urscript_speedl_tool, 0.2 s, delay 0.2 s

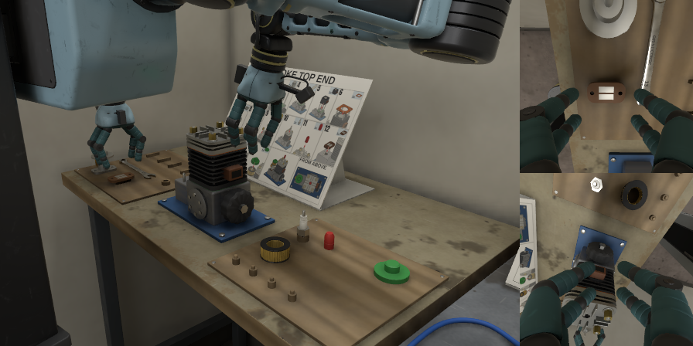R -16 228 800, -21 97 12, -48 0 -87, 25, tips 19 -21 131, 19 21 131, -19 21 131, -19 -21 131. L -340 349 1066, 0 100 0, 76 0 65, 64, tips 18 40 131, 19 -40 131, -19 -40 131, -19 40 131. Base. Camera 412, 0 34 94, 100 0 0

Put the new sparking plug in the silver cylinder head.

speedl(in_tool([0.098, 0.044, 0.067, -0.19, 0.29, -1.34]), a=5) # right
rq_move(197) # right
set_thumb([0.000, 0.000, 0.000]) # right
set_index([0.000, 0.000, 0.000]) # right
set_middle([0.000, 0.000, 0.000]) # right
set_ring([0.000, 0.000, 0.000]) # right
speedl(in_tool([0.000, 0.000, 0.000, 0.00, 0.00, 0.00]), a=5) # left
rq_move(109) # left
set_thumb([0.000, 0.000, 0.000]) # left
set_index([0.000, 0.000, 0.000]) # left
set_middle([0.000, 0.000, 0.000]) # left
set_ring([0.000, 0.000, 0.000]) # left
set_base([0.000, 0.000, 0.00])
